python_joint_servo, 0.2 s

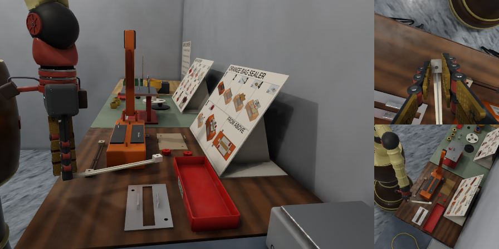R joints 55 18 45 101 0 17 -56, 286 -363 63, -1 1 -100, -2 100 1, 17. Torso joints 259. Base. Camera 242 -908 312, 50 82 -28, 86 -51 5
arm.servo_j([0.958, 0.315, 0.785, 1.756, 0.001, 0.294, -0.982])
arm.gripper.move(0.017)
torso.move(0.259)
base.move(0.000, 0.000, 0.000)

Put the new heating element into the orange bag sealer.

arm.servo_j([0.959, 0.287, 0.774, 1.773, 0.004, 0.314, -0.985])
arm.gripper.move(0.008)
